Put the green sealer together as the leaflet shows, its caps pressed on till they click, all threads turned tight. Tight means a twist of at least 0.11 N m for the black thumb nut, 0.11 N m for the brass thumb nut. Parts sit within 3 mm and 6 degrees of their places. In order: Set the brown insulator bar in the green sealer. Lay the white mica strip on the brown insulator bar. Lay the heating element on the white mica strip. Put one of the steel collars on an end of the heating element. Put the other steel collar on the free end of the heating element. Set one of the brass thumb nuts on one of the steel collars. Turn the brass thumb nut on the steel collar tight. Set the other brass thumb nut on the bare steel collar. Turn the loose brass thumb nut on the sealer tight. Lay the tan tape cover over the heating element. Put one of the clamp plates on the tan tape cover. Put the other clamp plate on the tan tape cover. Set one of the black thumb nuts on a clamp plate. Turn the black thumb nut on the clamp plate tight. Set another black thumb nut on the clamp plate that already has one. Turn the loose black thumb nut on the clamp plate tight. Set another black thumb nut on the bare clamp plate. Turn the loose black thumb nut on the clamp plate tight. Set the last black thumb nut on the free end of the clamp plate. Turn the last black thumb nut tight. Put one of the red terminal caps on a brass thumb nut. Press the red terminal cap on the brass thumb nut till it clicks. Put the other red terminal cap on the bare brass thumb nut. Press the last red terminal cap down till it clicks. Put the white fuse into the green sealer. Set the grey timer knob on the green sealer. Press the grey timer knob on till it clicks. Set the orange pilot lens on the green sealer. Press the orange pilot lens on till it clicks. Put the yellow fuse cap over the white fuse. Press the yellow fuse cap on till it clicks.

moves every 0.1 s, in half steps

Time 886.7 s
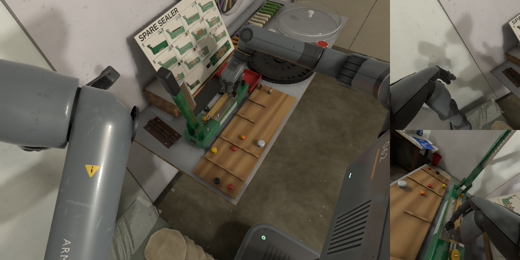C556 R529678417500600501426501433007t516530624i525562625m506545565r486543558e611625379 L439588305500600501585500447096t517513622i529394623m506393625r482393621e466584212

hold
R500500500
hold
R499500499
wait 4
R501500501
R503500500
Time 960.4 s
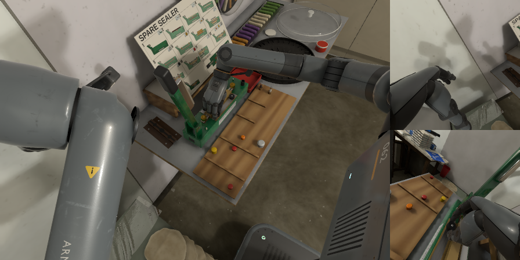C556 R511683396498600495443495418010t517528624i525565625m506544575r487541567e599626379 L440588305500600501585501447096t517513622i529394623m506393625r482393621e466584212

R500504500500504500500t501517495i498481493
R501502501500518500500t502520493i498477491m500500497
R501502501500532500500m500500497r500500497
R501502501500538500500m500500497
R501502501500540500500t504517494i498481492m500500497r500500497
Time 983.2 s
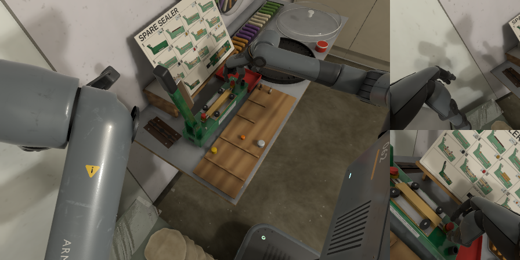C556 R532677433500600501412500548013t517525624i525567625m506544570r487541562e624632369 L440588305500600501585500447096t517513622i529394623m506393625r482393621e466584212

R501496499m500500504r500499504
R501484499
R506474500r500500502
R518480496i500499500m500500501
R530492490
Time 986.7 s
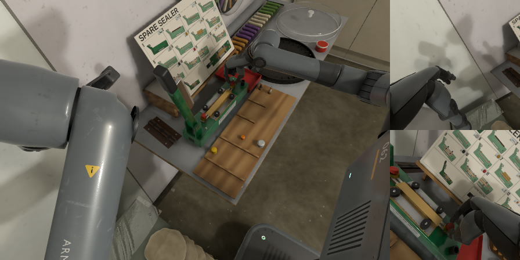C556 R532677433500600501412500548005t517531624i525561625m506544575r487540567e625632369 L439588305500600501585500447096t517513622i529394623m506393625r482393621e466584212

Rt502514496i499483494
Rt502513496i499484494m500500497r500500497
R500496500t502513496i499484494m500500497r500500497
Rm500500497r500500497
Rt502509497i499489496m500500498r500500498
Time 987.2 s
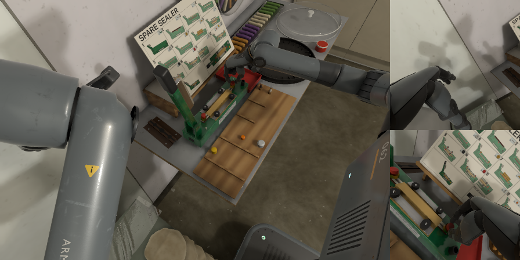C556 R532677433500600501412500548003t516532623i525560625m506544570r487540562e625632369 L439588305500600501585500447096t517513622i529394623m506393625r482393621e466584212

Rt501503499i500497499m500500501r500500501
Rt500499500i500501500m500500502r500500502
Rt500499500i500502500m500500502
R503496500t500498500i500502500
R506486500t500498500i500502500
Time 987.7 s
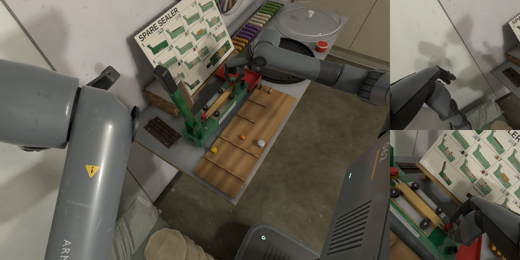C556 R532676433500600501412500548007t516530623i525563625m506544571r487540563e625631369 L440588305500600501585501447096t517513622i529394623m506393625r482393621e466584212

R514478500t500497500i500502500
R537480500500498500500t500499500i500503500m500500501r500500501
R561490501500494500500t500499501m500500502r500500502
R583504504500492500500m500500503r500500503
R593518505500492500500t501499501
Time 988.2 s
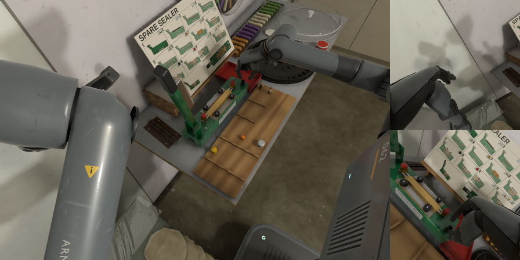C556 R547673434500600501410499544010t516528624i525566625m506544574r487540565e635628366 L439588305500600501585500447096t517513622i529394623m506393625r482393621e466584212

R593528505500494500500t501499500
R592534504500494500500
R586538504500492500500
R576538506499492499500
R561534504
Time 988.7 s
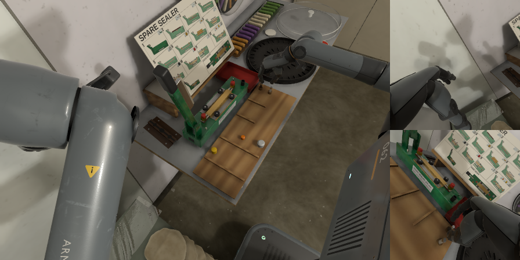C556 R570683435500600501407499538011t517527624i525566625m506544575r487540566e647625358 L440588305500600501585500447096t517513622i529394623m506393625r482393621e466584212

R544528501500498500500
R524518501
R507508501
R501504499
hold
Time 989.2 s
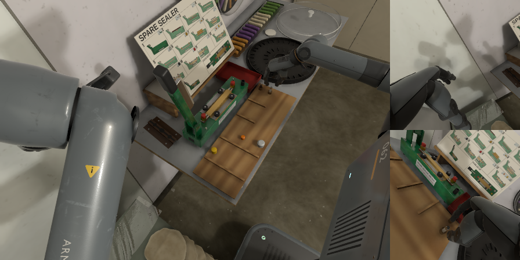C556 R575686435500600501407499537011t517527624i525566625m506544575r487540566e649625356 L439588305500600501585500447096t517513622i529394623m506393625r482393621e466584212

hold
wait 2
R500508500499498499500
R500516500
R499518501
R499518501
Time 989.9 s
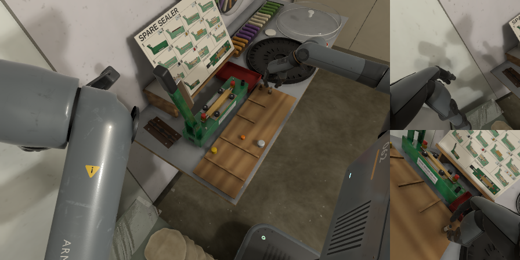C556 R575689435500600501407500536011t517527624i525566625m506544575r487540566e648626356 L439588305500600501585500447096t517513622i529394623m506393625r482393621e466584212

R500516500
R501510499t500503500i500496500
Rt500505500i500494500
R500500500t500505500
Rt500505500i500494500
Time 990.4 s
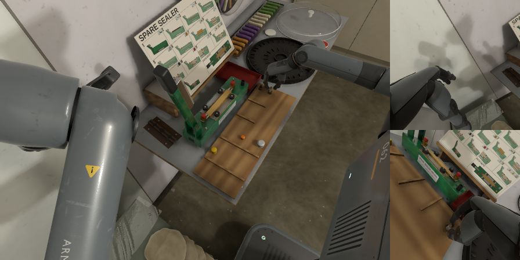C556 R575692435500600501407500536005t517531624i525561625m506544575r487540566e647627356 L440588305500600501585501447096t517513622i529394623m506393625r482393621e466584212

Rt500504500i500494500
Rt500504500i500494500
Rt500505500i500493500
Rt500503499i500496498
R500500500t501506498i500492497m500500498r500500499
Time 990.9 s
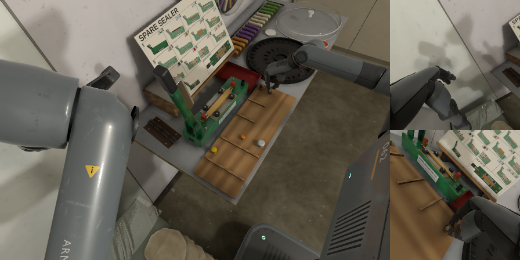C556 R575691435500600501407500536000t516534624i524556626m506544575r487540566e647627356 L440588305500600501585501447096t517513622i529394623m506393625r482393621e466584212

Rt501510496i499489495m500500497r500500497
R500494500t502509497i499491496
R500488500t502505499i500495498m500500497r500500497
R500480500t503504499i500496498m500500497r500500497
R499474499m500500497
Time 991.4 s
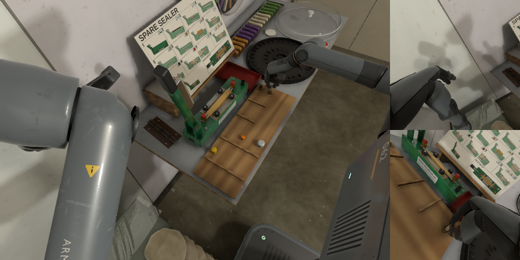C556 R575689435500600501407500536000t516535623i524555625m506544570r487541562e648626356 L440588305500600501585500447096t517513622i529394623m506393625r482393621e466584212

R486472500m500500497r500501498
R466470503500502500500t501504499
R448464504500508500500
R435458503500514500500
R431454504500522500500
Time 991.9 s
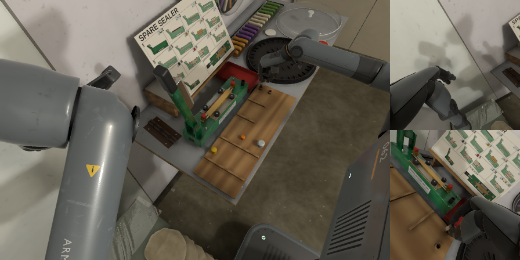C556 R564680436500600501409500542000t516535623i524555625m506544567r487541560e645625360 L440588305500600501585501447096t517513622i529394623m506393625r482393621e466584212

R432456503500528500500
R441464503500530500500
R449472503500530500500
R458480503500528500500
R463486503500526500500
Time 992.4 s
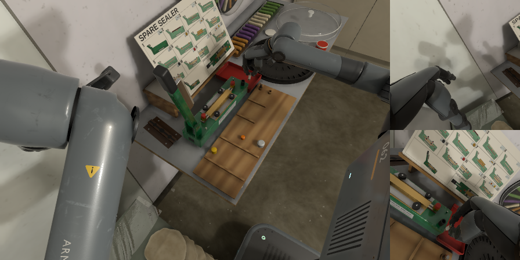C556 R549671437501600500424500565000t516535623i524555625m506544567r487541560e636629364 L439588305500600501585501447096t517513622i529394623m506393625r482393621e466584212

R470496501500522500500t502504499
R479504501501518499500
R489506500
R497506500
R500502500501500501500
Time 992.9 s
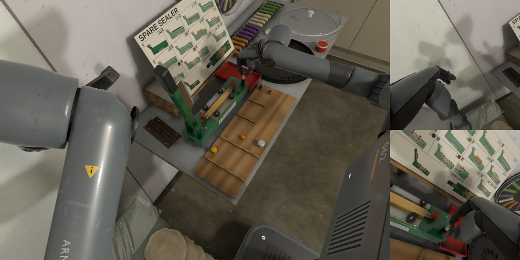C556 R544671437502600500433501574000t517534623i524555625m506544567r487541560e631632365 L439588305500600501585500447096t517513622i529394623m506393625r482393621e466584212

hold
R501500499
hold
hold
R500500500
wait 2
R500502500499502499500
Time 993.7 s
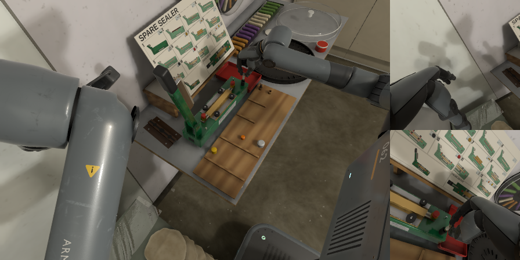C556 R544671437501600501433500574000t517534623i524555625m506544567r487541560e631632365 L440588305500600501585500447096t517513622i529394623m506393625r482393621e466584212

R499504501499502496500
hold
R499502499
R500504497
R501504499
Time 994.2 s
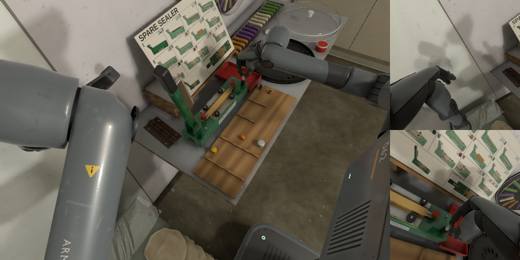C556 R544673437503600500434502575000t517534623i524555625m506544567r487541560e630632365 L439588305500600501585500447096t517513622i529394623m506393625r482393621e466584212

R500506500
R500506500
R500504500
hold
R500500500
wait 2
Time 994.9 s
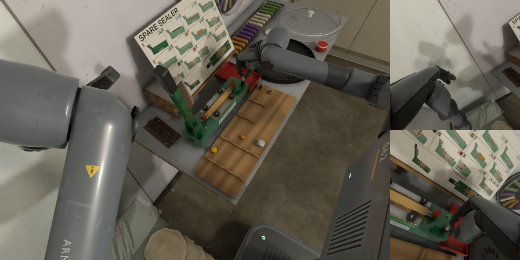C556 R544674437503600500434502575000t517534623i524555625m506544567r487541560e630632365 L439588305500600501585500447096t517513622i529394623m506393625r482393621e466584212

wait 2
R500502500
hold
R500504500
R500508500
R500512500
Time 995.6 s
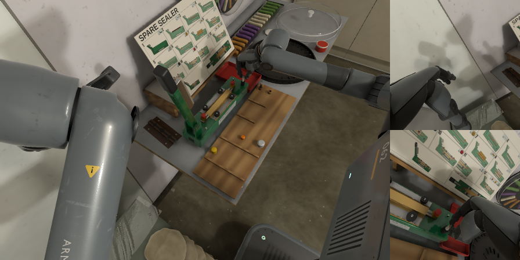C556 R544675437503600500434502575000t517534623i524555625m506544567r487541560e630633365 L440588305500600501585500447096t517513622i529394623m506393625r482393621e466584212

R501514499
R501512499
R500508500
R500506500
R500506500i500497499
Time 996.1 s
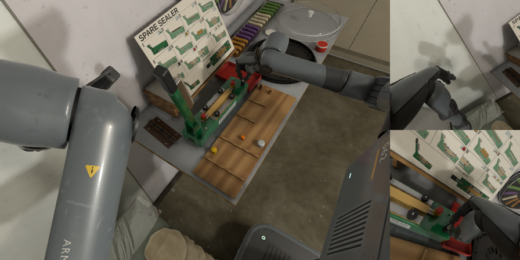C556 R544678437503600500433502575000t517534623i524555625m506544567r487541560e629634364 L440588305500600501585500447096t517513622i529394623m506393625r482393621e466584212

Rt501501500i500499500
Rt500499500i500501500
Rt500498500i500501500
Rt500498500i500502500
Rt500497500i500502500
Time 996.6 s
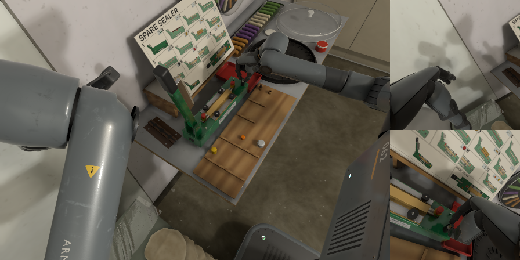C556 R544678437503600500434502575002t517532624i524558625m506544567r487541560e629634364 L440588305500600501585500447096t517513622i529394623m506393625r482393621e466584212

Rt500495500i501507500m500500501r500500501
Rt500495500i501507500m500500504r500499503
Rm500500505r500499505
Ri500503500m500500505
R500498497m500500504r500500503
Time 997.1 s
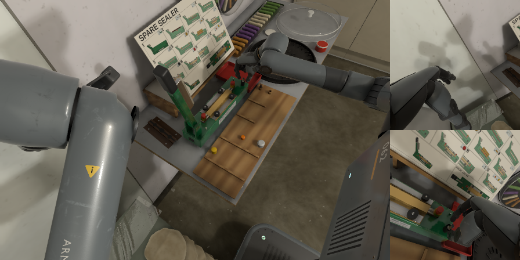C556 R544678437503600500434502575011t517527624i525565625m506544573r487540565e629634364 L440588305500600501585500447096t517513622i529394623m506393625r482393621e466584212

R500488492
R503480480t500497500i500503500r500500501
R507480459500502500500t500493500i501508500
R511490435t500493500i501507500
R514502415500504500500
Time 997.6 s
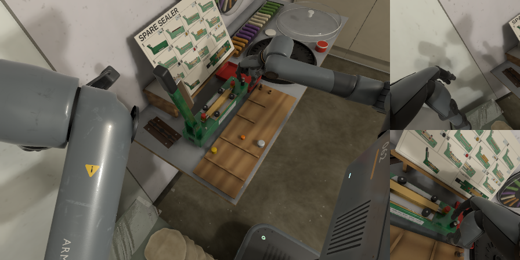C556 R545675426503600501435501576020t517521624i526572625m506544575r487541566e634634360 L439588305500600501585500447096t517513622i529394623m506393625r482393621e466584212

R515514402500506500500
R514520398500508500500
R514524398500508500500
R515528400500510500500
R515532402499514501500
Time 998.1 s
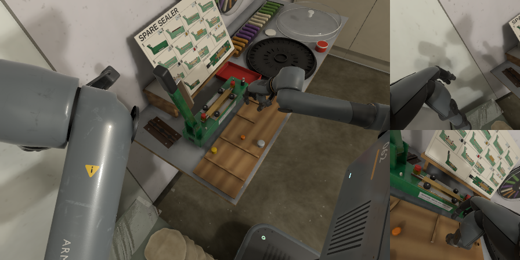C556 R550681399503600501442501581022t517520624i526573625m506544575r487540566e643639342 L439588305500600501585500447096t517513622i529394623m506393625r482393621e466584212

R515532402499516501500
R515532402500516500500
R514534407500518500500
R511532415500518500500e508502432
R508526432500516500500
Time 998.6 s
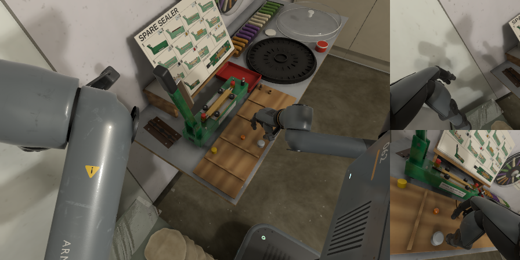C556 R553690373502600501456500590022t517520624i526573625m506544575r487540566e647642320 L440588305500600501585500447096t517513622i529394623m506393625r482393621e466584212

R507520450499512501500
R506512472499508501500
R503506489
hold
hold
R500500500
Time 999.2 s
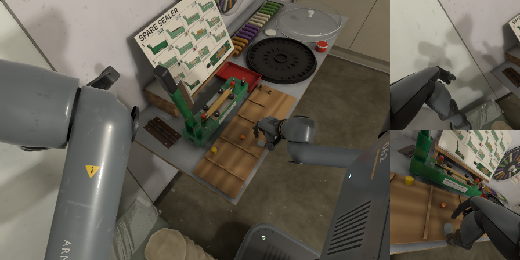C556 R554692368501600501460500592022t517520624i526573625m506544575r487540566e648641314 L439588305500600501585500447096t517513622i529394623m506393625r482393621e466584212

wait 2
R500502500
R501508501
R503514500
R503518500
R500518500
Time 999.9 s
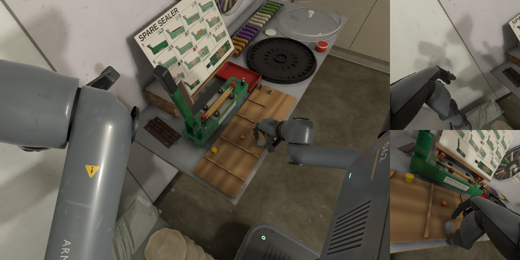C556 R554695368502600501460500592022t517520624i526573625m506544575r487540566e648641313 L439588305500600501585500447096t517513622i529394623m506393625r482393621e466584212

R500514500
R500510500t501503500i500497500
Rt500506500i499495500
Rt500505500
Rt500504500i500495500
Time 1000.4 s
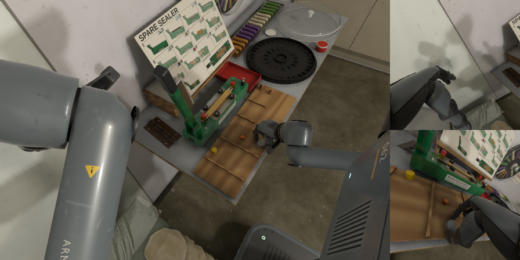C556 R554697368501600501460500592015t517524624i525569625m506544575r487540566e647642313 L439588305500600501585500447096t517513622i529394623m506393625r482393621e466584212

Rt500504500i499495500
Rt500504500i499495500
Rt500502499i500497499
Rt501506499i500493498m500500498r500500499
Rt501510497i499489496m500500497r500500497
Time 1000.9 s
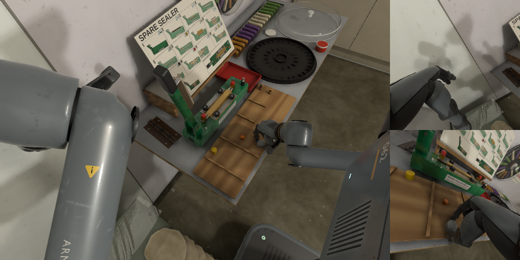C556 R554697368501600501460500592013t516526623i525566625m506544574r487541566e647642313 L440588305500600501585500447096t517513622i529394623m506393625r482393621e466584212

R500498500t501512497
R500490500t502513497i499489497m500500497r500500497
R500478503m500500497r500500497
R497460514i499489497m500500497
R492446531500498500500t503511498m500500497r500500497
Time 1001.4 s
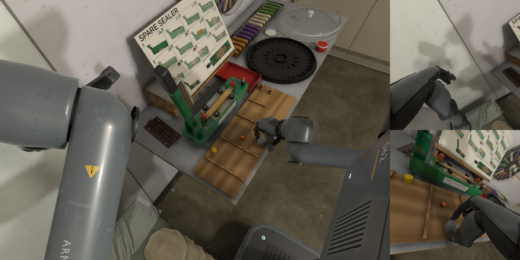C556 R554692369501600501460500592011t515527623i525565625m506544569r487541561e647642314 L440588305500600501585501447096t517513622i529394623m506393625r482393621e466584212

R482440561500494500500e483512557
R475440591501490499500m500500497r500501497e475514582
R470448606500484500500e470508592
R471456612500476500500m500500497r500501498
R469464613500468500500
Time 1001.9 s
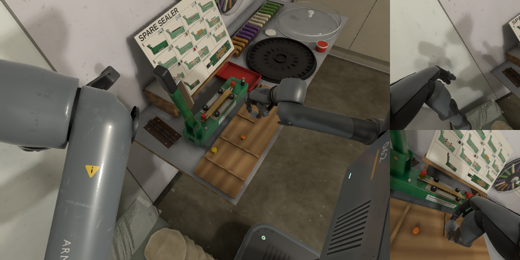C556 R547678393501600501449500586011t516527623i525565625m506544565r487542558e641644335 L439588305500600501585501447096t517513622i529394623m506393625r482393621e466584212

R471468612501460501500
R469474613501452501500m500501499r500501499
R469482613501444501500
R471490612501438501500
R473498606500436503500
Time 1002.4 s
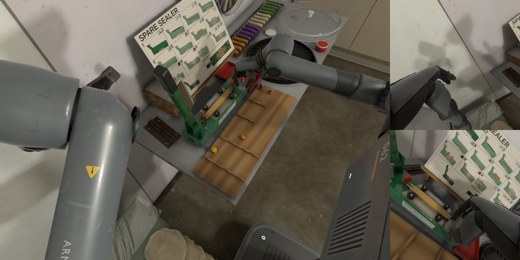C556 R539671424501600501415500552011t516527623i525565625m506545564r486543557e633632363 L440588305500600501585501447096t517513622i529394623m506393625r482393621e466584212

R478510596500438503500
R480520582501444501500
R486532559501456501500
R490540535501470501500
R496532516501484501500
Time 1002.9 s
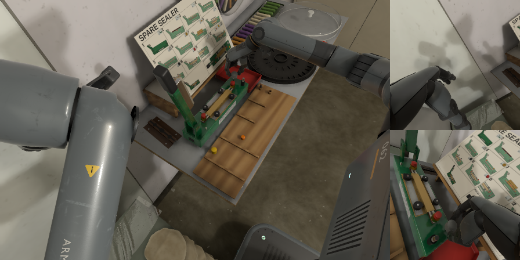C556 R534678444499600501400499509011t516527623i525565625m506545564r486543557e616624378 L439588305500600501585501447096t517513622i529394623m506393625r482393621e466584212

R499514504
hold
R501502499
Rt504512497
hold
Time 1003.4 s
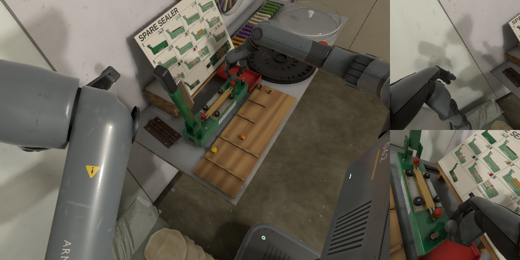C556 R534680445498600501400498506011t516527623i525565625m506545564r486543557e615625378 L440588305500600501585501447096t517513622i529394623m506393625r482393621e466584212

hold
hold
hold
R499502499500498497500
R497506500499498496500
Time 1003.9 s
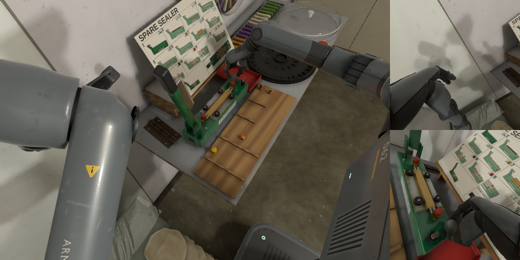C556 R533680445499600501400499506011t517527623i525565625m506545564r486543557e615624378 L440588305500600501585501447096t517513622i529394623m506393625r482393621e466584212

R499512501
R500516500
R500512500
R500506500t501509498i499491497
Rt501503499i500497499
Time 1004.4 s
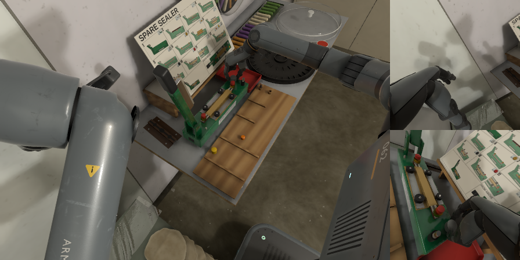C556 R533683445500600501400500506012t517527623i525565625m506545564r486543557e613625378 L440588305500600501585501447096t517513622i529394623m506393625r482393621e466584212

Rt500499500i500501500
Ri500501500
Rt500498500i500502500
Rt500498500i500502500
Rt501495500i501506500m500500502r500499502
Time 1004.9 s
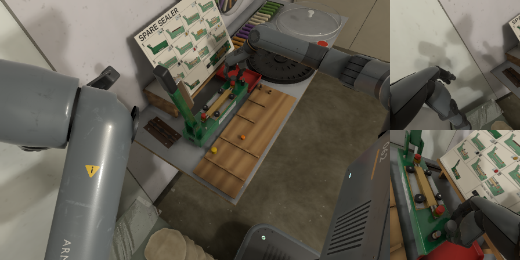C556 R533683445500600501400500506016t517524624i525568625m506545564r486543557e613625378 L440588305500600501585500447096t517513622i529394623m506393625r482393621e466584212

Rt500495500m500499505r500499505
Rt500497500m500498507r500499505
R501496499m500499507r500499505
R501480499m500500506r500499505
R506466500r500499505
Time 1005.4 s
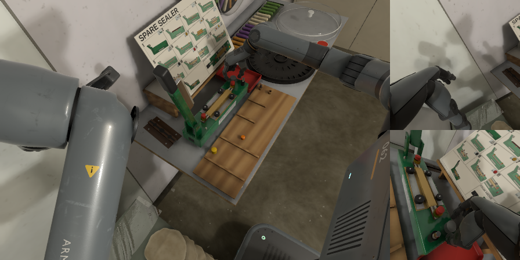C556 R533681445500600501400500506022t517520624i526573625m506543572r487541563e614625378 L439588305500600501585500447096t517513622i529394623m506393625r482393621e466584212

R525472503m500500503
R542490506
R535500504m500500501
R518504504
R507506501
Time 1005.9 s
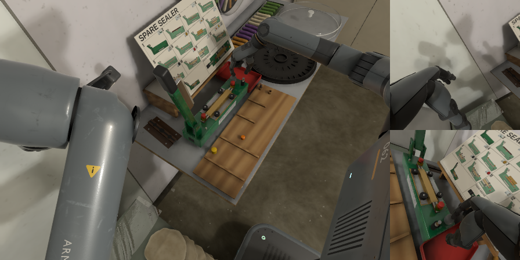C556 R541678446500600501400500506022t517520624i526573625m506543575r487540567e619623377 L440588305500600501585501447096t517513622i529394623m506393625r482393621e466584212

R500508500
R499514499
R499518499
R501526499
R501534499
